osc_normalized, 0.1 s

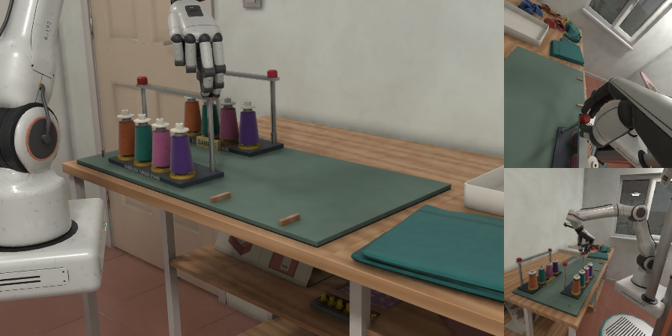R 423 324 222, 0 0 -100, 16 -99 0, 25, tips 21 45 175, 33 92 179, 8 91 178, -14 61 79, -31 59 72. Base. Camera 281 -1173 466, 15 95 -28, 99 -17 -3

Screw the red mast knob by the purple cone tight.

[-0.001, -0.006, 0.004, -0.002, 0.005, 0.275, 0.56, 0.000, 0.000, 0.000, 0.000, 0.004, -0.006, 0.000, -0.002, -0.006, 0.000, 0.000, 0.000, 0.000, 0.000, 0.000, 0.000, 0.000, 0.000]
